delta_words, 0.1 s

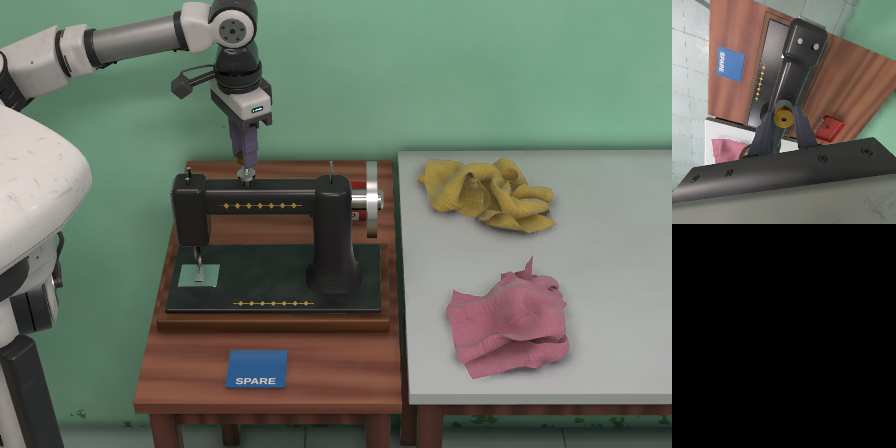R -156 935 1414, 0 100 0, -50 0 86, 26. Camera 1212, -1 60 80, 100 2 0

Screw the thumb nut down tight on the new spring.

R right 0 open 15
